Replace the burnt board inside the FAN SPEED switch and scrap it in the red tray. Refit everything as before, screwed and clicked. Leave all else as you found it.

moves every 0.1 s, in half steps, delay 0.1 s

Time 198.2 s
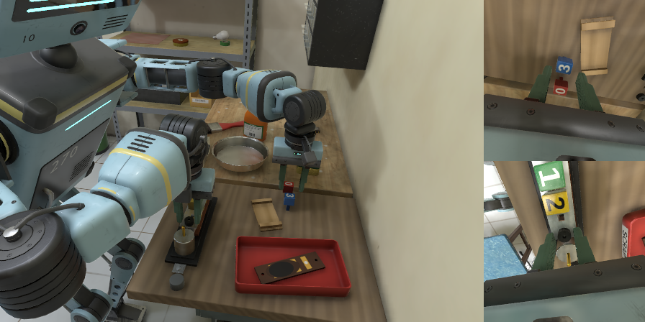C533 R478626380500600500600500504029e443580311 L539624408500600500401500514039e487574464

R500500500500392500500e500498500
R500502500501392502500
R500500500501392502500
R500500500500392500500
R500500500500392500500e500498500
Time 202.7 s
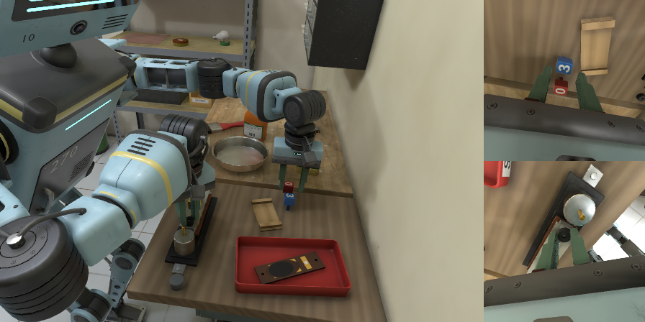C533 R478627380500600500414500450020e443582311 L539624408500600500401500514039e486573464

R500500500498608501500
R500500500500608500500e500496500
R500500500500608500500
R500500500500608500500
R500500500500608500500
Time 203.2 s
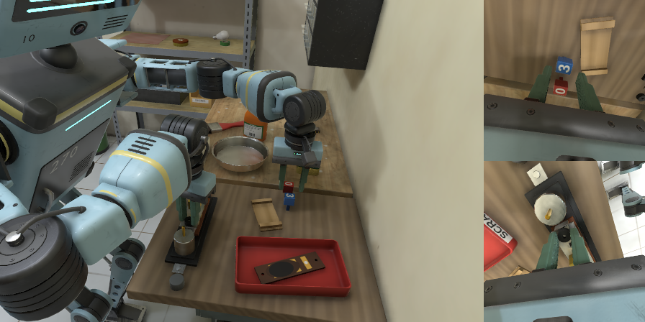C533 R478627380500600500417500556020e443581311 L539624408500600500401500514039e487574464

R500500500499608498500e501494502
R500500500497608499500
R500500500500610500500
R500500500500610500500e500496500
R500500500500608500500
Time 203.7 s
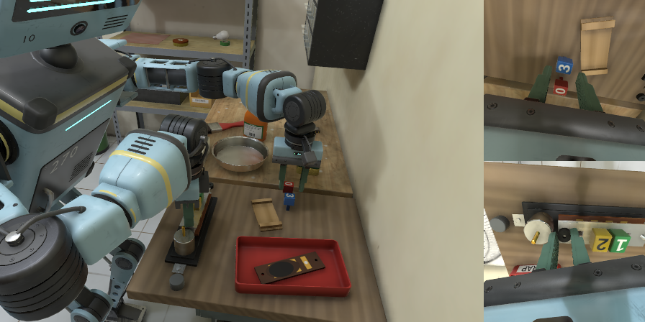C533 R478627380500600500506500600020e443581311 L539624408500600500401500514039e487574464

R500500500500608500500
R500500500500608500500
R500500500500608500500e501494502
R500500500497608499500
R500500500497608499500
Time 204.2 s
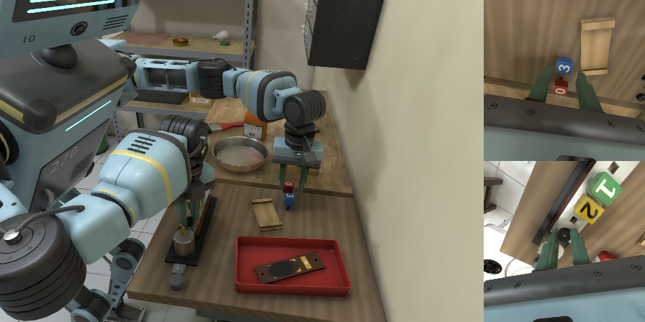C533 R478627380500600500589500546020e443580311 L539624408500600500401500514039e487574464

R500500500500608500500
R500500500500584500500e500496500
R500500500500540500500
R500500500500510500500
hold
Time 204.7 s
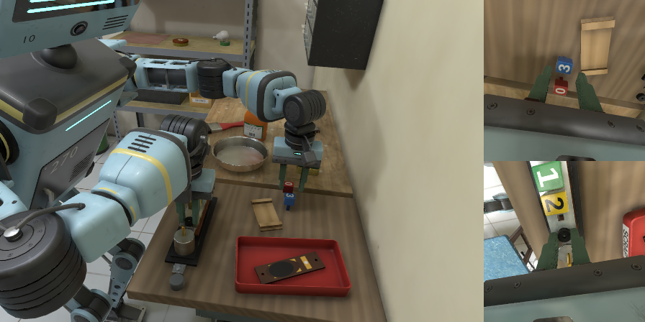C533 R478627380500600500599500489020e443580311 L539624408500600500401500514039e487574464

hold
R500500500500500500510
R500500500500500500509
hold
hold
R500500500500476500500
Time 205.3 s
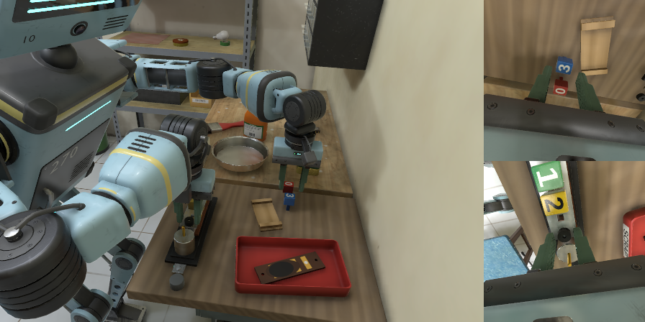C533 R478627380500600500599500489029e443580311 L539624408500600500401500514039e487574464

R500500500500432500500
R500500500500402500500
R500500500500392500500e501498502
R500502500501392502500
R500500500501392502500
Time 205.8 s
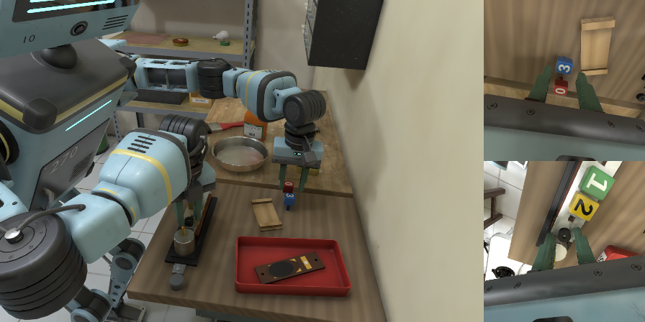C533 R478627380500600500580500560029e443580311 L539624408500600500401500514039e487574464

R500500500500392500500e500500500
R500500500500392500500
R500500500501392502500
R500500500501392502500e500500500
R500502500500392500500
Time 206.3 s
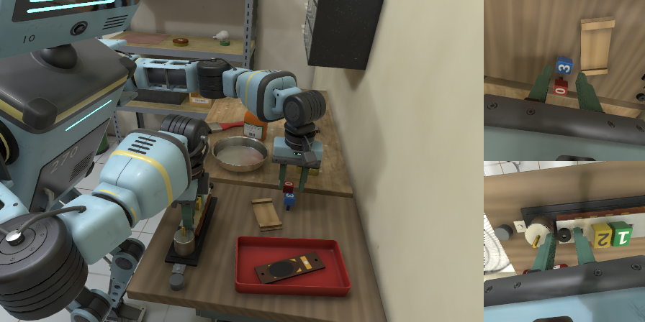C533 R478627380500600500480500598029e443581311 L539624408500600500401500514039e487574464

R500500500502392499500
R500500500501392502500
R500500500500392500500e500496500
R500500500500392500500
R500500500500390500500
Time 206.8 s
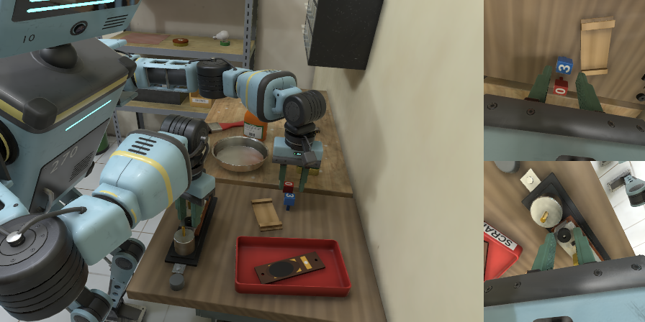C533 R478627380500600500410500543029e443581311 L539624408500600500401500514039e487574464

R500500500501390502500 L500500500
R500500500500392500500e500498500
R500500500502392499500
R500500500500392500500
R500500500500392500500
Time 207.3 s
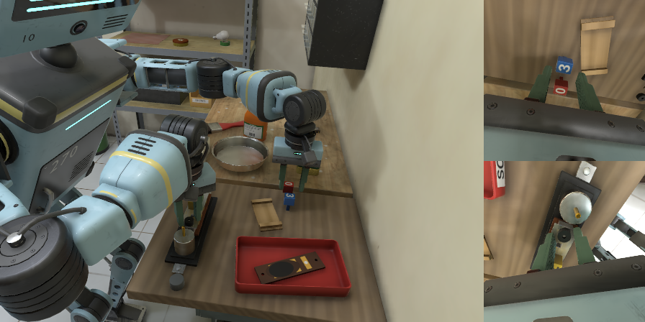C533 R478627380500600500423500437029e443582311 L539624408500600500401500514039e486573464

R501500502501392502500e499496498
R500500500501392502500
R500500500500392500500
R500500500502392499500
R500500500502392499500
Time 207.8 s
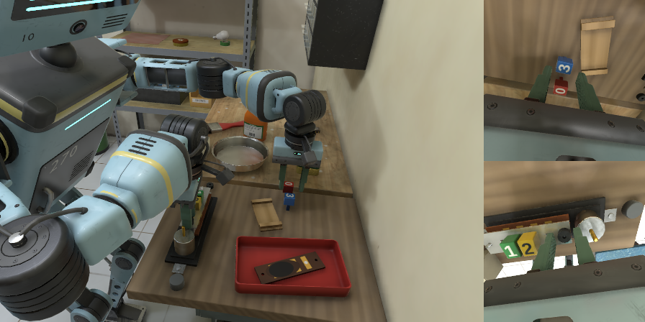C533 R478627380500600500504500400029e443582312 L539624408500600500401500514039e486573464

R500500500500392500500e499496498
R500500500500392500500
R500500500501416502500
R500500500501460502500
R500500500500490500500
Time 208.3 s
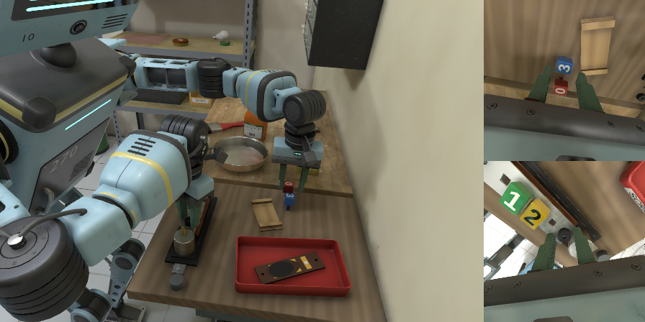C533 R478627380500600500580500440029e443582311 L539624408500600500401500514039e486573464

hold
R500500500500500500487
hold
hold
hold
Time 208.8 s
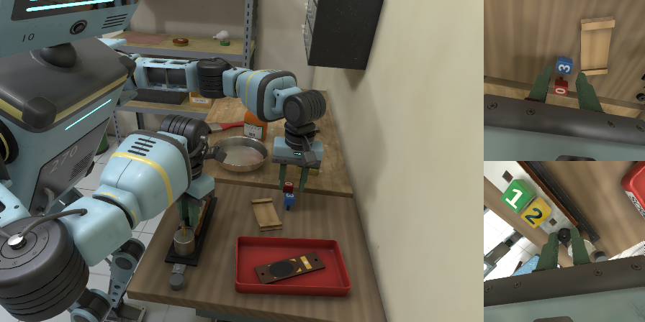C533 R478627380500600500581500441020e443582311 L539624408500600500401500514039e486573464

R500500500500526500500
R500500500500568500500
R500500500500598500500e500494500
R500500500497608499500
R500500500497608499500
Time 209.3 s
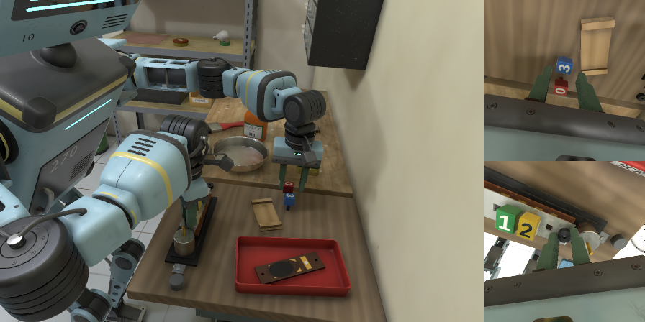C533 R478627380500600500529500404020e443582311 L539624408500600500401500514039e486573464

R500500500500608500500
R500500500500608500500e499496498
R500500500500608500500
R500500500499608498500
R500500500497608499500
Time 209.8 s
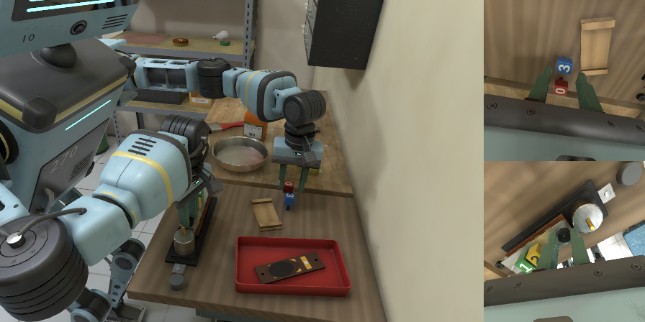C533 R478627380500600500433500426020e443582311 L539624408500600500401500514039e486573464

R500500500498608501500e499494498
R500500500500610500500
R500500500500610500500
R500500500500608500500
R500500500500608500500e500496500
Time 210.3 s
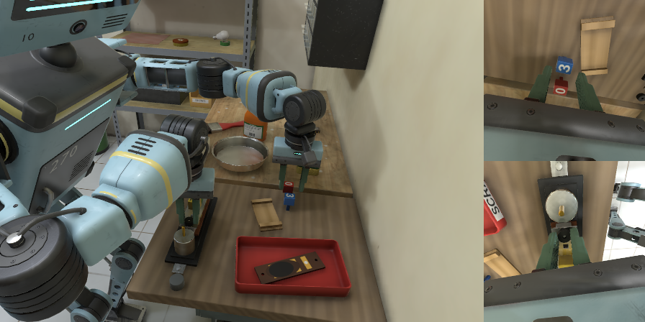C533 R478627380500600500402500519020e443582311 L539624408500600500401500514039e486573464

R500500500500608500500
R500500500498608501500
R500500500498608501500e500496500
R500500500499608498500
R500500500499608498500
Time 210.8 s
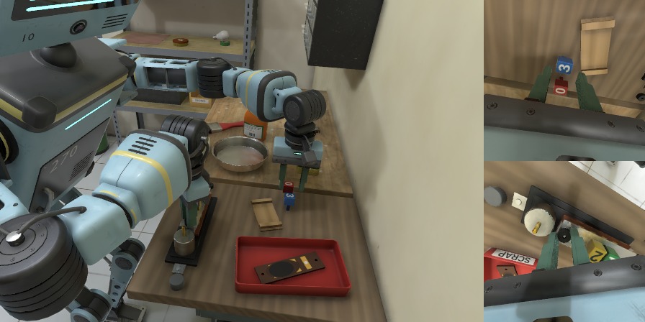C533 R478627380500600500456500590020e443581311 L539624408500600500401500514039e486573464

R500500500500608500500e499496498
R500500500500610500500
R500500500500610500500
R500500500498608501500
R500500500498608501500e500494500
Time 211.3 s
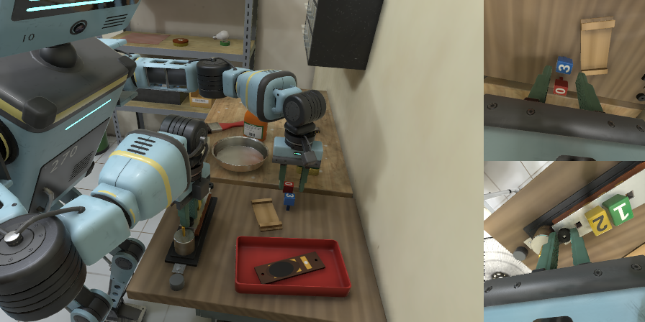C533 R478627380500600500563500578020e443581311 L539624408500600500401500514039e486573464

R500500500499608498500
R500500500499608498500
R500500500500608500500
R500500500500584500500e499494498
R500500500500540500500
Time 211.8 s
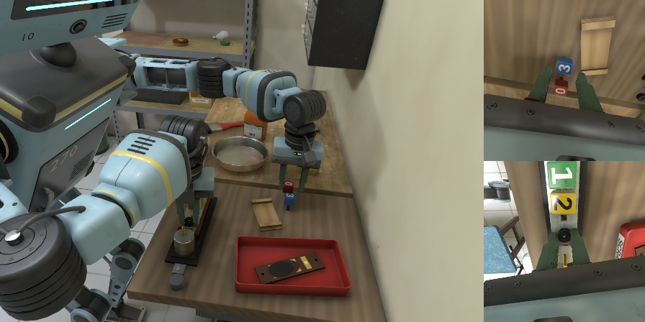C533 R478627380500600500600500494020e443580311 L539624408500600500401500514039e486573464

hold
hold
R500500500500500500510
R500500500500500500509
hold
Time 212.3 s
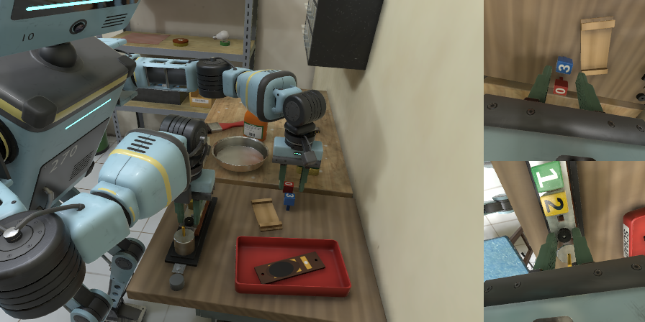C533 R478627380500600500599500489030e443580311 L539624408500600500401500514039e486573464

hold
R500500500500492500500
R500500500500454500500
R500500500500414500500
R500500500500396500500
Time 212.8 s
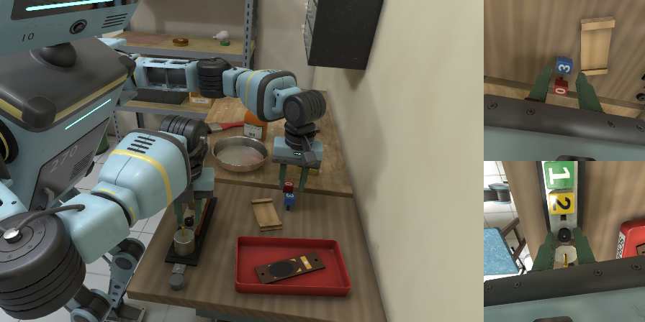C533 R478627380500600500597500523029e443580311 L539624408500600500401500514039e486573464

R500500500500392500500
R500500500500392500500e499496498
R500500500500392500500
R500500500501392502500
R500500500501392502500
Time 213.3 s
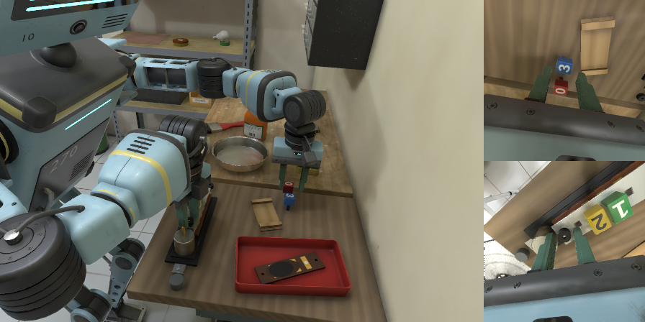C533 R478627380500600501531499595029e443581311 L539624408500600500401500514039e486573464

R500500500500392500500e499498498
R500500500500392500500
R500500500500392500500
R500500500500390500500
R500500500500390500500e499498498
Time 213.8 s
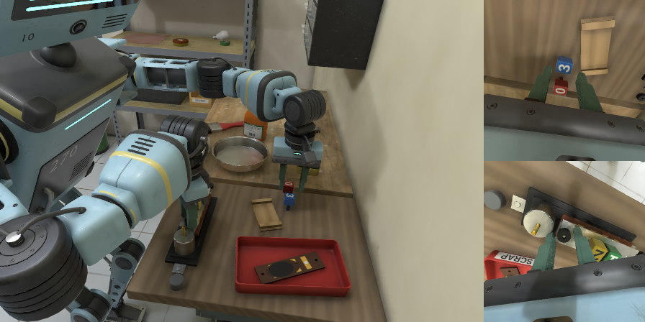C533 R478627380500600500434500575029e443582311 L539624408500600500401500514039e486573464

R500500500500392500500
R500500500500392500500
R500500500501392502500
R500500500501392502500e499498498
R500500500500392500500
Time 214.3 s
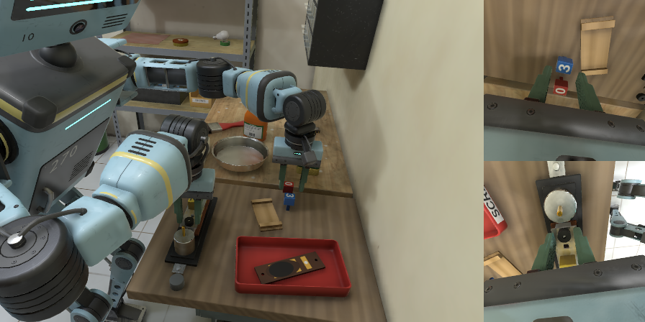C533 R478627380499600500401499483029e443582311 L539624408500600500401500514039e486573464

R500500500500392500500
R500500500500392500500
R500500500502392499500e500498500
R500500500501392502500
R500500500501392502500
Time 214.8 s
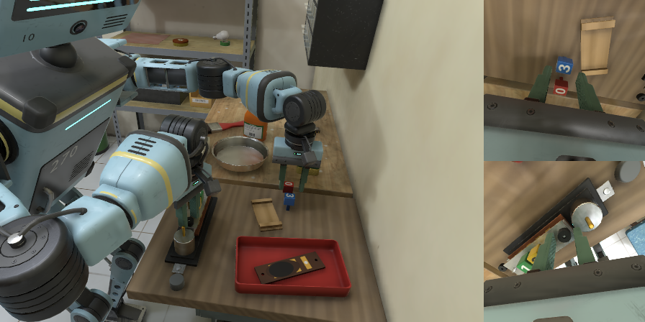C533 R478627380500600500454500411029e443582311 L539624408500600500401500514039e486573464

R501500502502392499500
R500500500502392499500e500496500
R499500498500392500500
R500500500500392500500
R500500500500398500500
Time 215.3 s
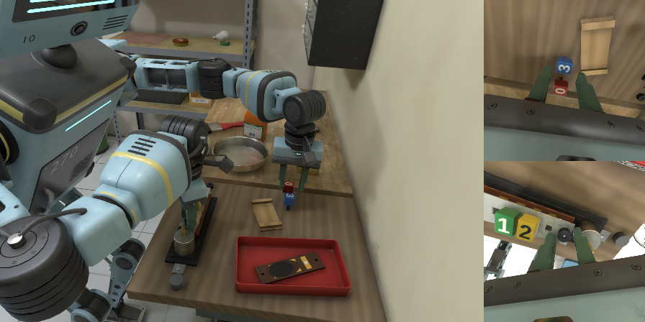C533 R478627380500600500552500415029e443582311 L539624408500600500401500514039e487574464

R500500500500436500500
hold
hold
R500500500500500500484
hold
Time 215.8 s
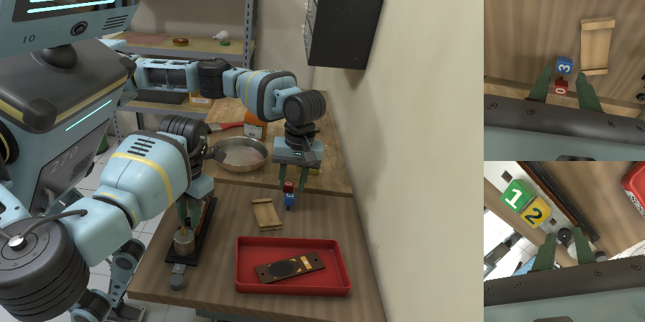C533 R478627380501600500581499441023e443583311 L539624408500600500401500514039e487574464

hold
hold
R500500500500508500500
R500500500500542500500e500494500
R500500500500580500500
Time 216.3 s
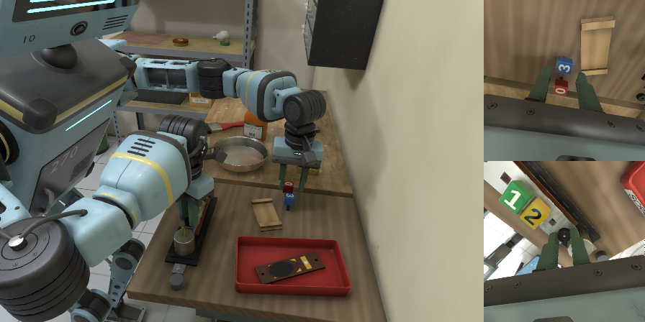C533 R478627380500600500572499431019e443582311 L539624408500600500401500514039e487574464

R500500500500598500500
R500500500500600500500e500496500
R500500500500600500500
R500502500500600500500
R500500500500600500500
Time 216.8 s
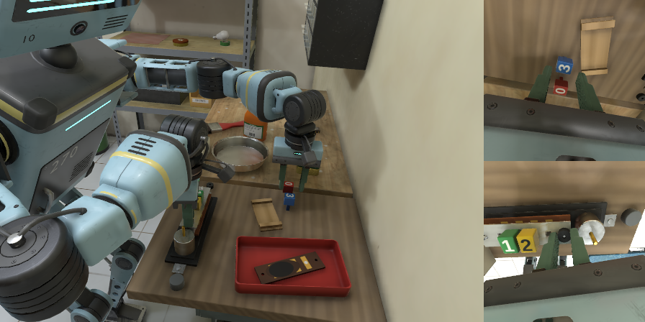C533 R478627380500600500496500400019e443582311 L539624408500600500401500514039e487574464

R500500500498600501500e500496500
R500500500498600501500
R500500500497600499500
R500500500497600499500
R500500500500602500500e500494500
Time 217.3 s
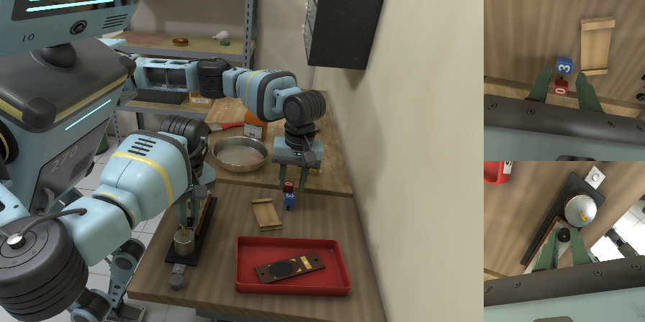C533 R478627380500600500411500454019e443582311 L539624408500600500401500514039e486573464

R500500500500602500500
R500502500500600500500
R500500500500600500500
R500500500498600501500e499496498
R500500500498600501500
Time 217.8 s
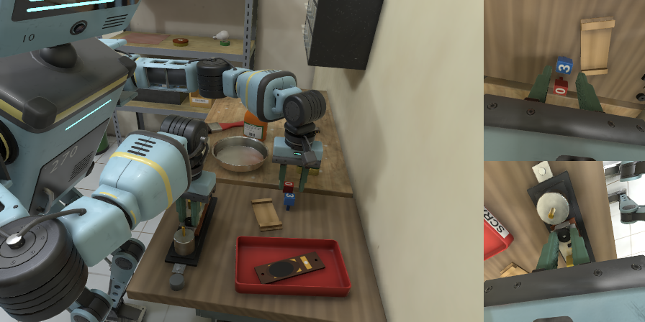C533 R478627380500600500411500546019e443582311 L539624408500600500401500514039e486573464

R500500500500600500500
R500500500499600498500
R500500500499600498500e500494500
R500500500500602500500
R500502500500602500500
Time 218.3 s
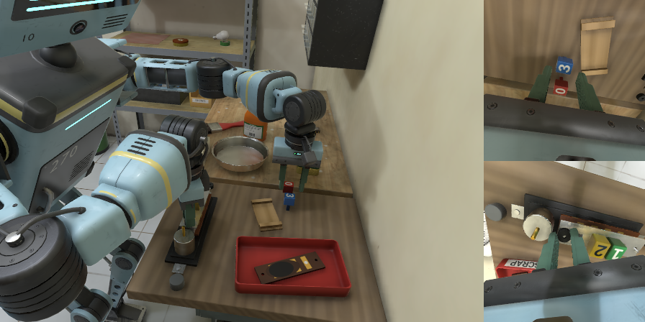C533 R478627380500600500476500597019e443581311 L539624408500600500401500514039e486573464

R500500500500600500500
R500500500498596501500e499494498
R500500500498572501500
R500500500500548500500
R500500500500536500500
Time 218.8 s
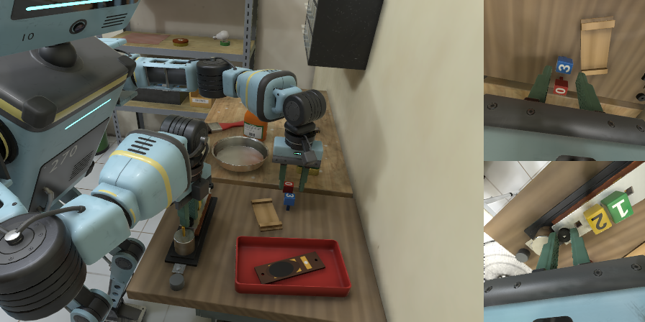C533 R478627380500600500557500582019e443581311 L539624408500600500401500514039e486573464

R500500500500534500500
R500500500499534498500
R500500500499534498500
R500500500500526500500
R500500500500516500500
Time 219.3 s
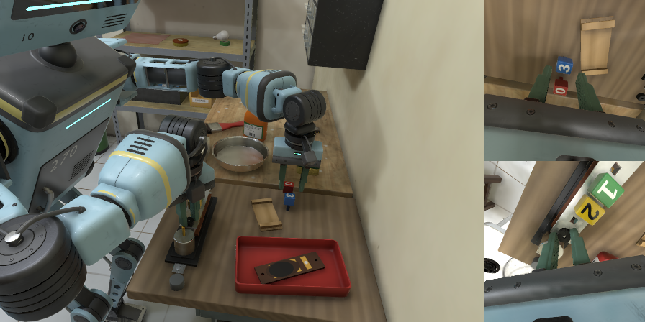C533 R478627380501600500577499563019e443581311 L539624408500600500401500514039e486573464

R500500500500496500500
hold
hold
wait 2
R500500500500498500510
R500500500500498500509
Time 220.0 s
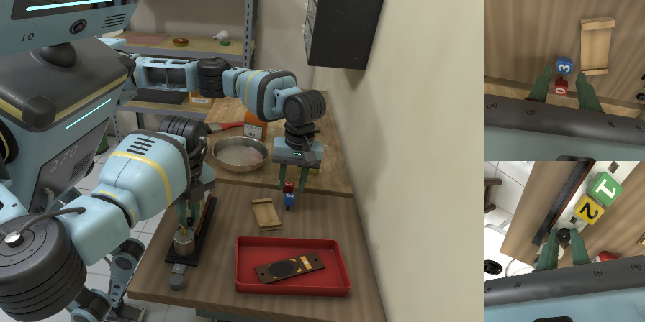C533 R478627380501600500578499563019e443581311 L539624408500600500401500514039e486573464

hold
hold
R500496500
R500480500
R501462502500496500500
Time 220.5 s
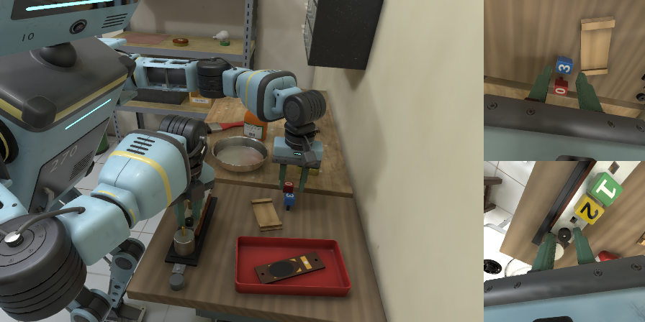C533 R478626380501600500577499564028e443581311 L539624408500600500401500514039e486573464

R503446510500482500500
R503444525500470500503
R508458549500466500500
R513480574500464500500
R515492591500464500500e545488574
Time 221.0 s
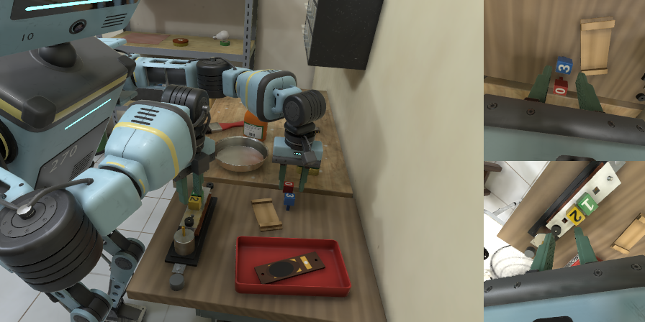C533 R479614390501600500558499581031e449575320 L539624408500600500401500514039e486573464

R517498599500466500500e545486587
R518500600500466500500
R518500600500464500500
R517504599500464500500
R515506591502466499500
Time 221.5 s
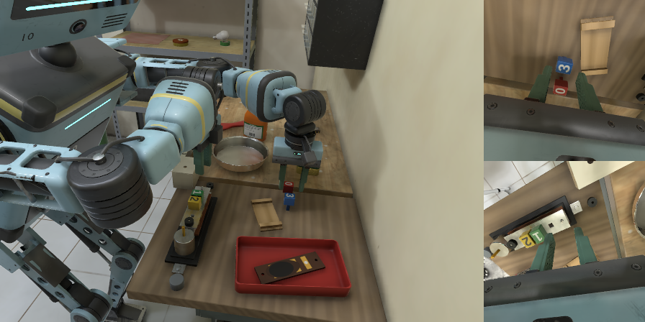C533 R483614415500600500531500595031e458573340 L539624408500600500401500514039e486573464

R512522570502466499500
R507542547502466499500
R505566524502466499500e503528516
R502576508500464500500
R500562500499464498500
